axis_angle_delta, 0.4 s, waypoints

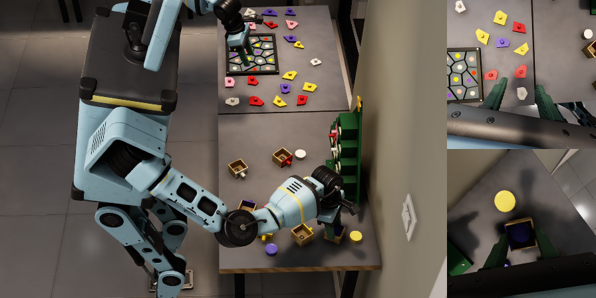R 584 -214 36, 18 -9 -98, -45 -89 0, 47. L 347 398 202, 33 -9 -94, -25 -97 0, 51. Base. Camera 283 -1342 1639, -1 67 -74, 100 -1 -3

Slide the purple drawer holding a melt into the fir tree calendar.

right position: -0.5 0.8 5.4; rotation: -0.01 -0.05 1.00 3.9; gripper: 4.4
left position: 0.0 0.0 0.0
